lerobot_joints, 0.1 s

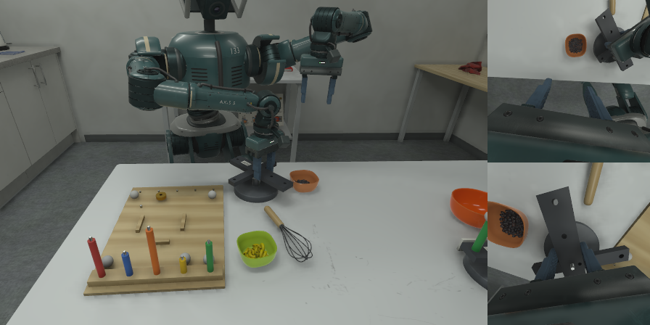R joints 90 6 -98 88 90 -81 59, 422 52 826, 1 0 -100, 40 -92 0, 43. L joints 130 54 -109 115 -63 94 -150, 380 228 1020, 0 0 -100, -46 -89 0, 64. Torso joints 302. Base. Camera 1106 -262 1265, -83 30 -48, 34 94 1
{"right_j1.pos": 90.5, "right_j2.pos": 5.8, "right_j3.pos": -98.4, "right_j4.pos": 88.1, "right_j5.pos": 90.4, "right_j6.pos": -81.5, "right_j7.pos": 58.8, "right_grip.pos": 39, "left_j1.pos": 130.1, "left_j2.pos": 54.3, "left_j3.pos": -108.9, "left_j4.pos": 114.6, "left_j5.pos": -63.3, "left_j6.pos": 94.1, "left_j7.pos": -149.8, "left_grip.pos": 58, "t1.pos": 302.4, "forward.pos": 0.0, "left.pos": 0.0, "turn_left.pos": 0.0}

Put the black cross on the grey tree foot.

{"right_j1.pos": 90.5, "right_j2.pos": 5.6, "right_j3.pos": -98.4, "right_j4.pos": 88.2, "right_j5.pos": 90.4, "right_j6.pos": -81.5, "right_j7.pos": 59.0, "right_grip.pos": 53, "left_j1.pos": 130.1, "left_j2.pos": 54.3, "left_j3.pos": -108.9, "left_j4.pos": 114.6, "left_j5.pos": -63.3, "left_j6.pos": 94.1, "left_j7.pos": -149.8, "left_grip.pos": 58, "t1.pos": 302.4, "forward.pos": -0.2, "left.pos": 0.0, "turn_left.pos": 0.0}
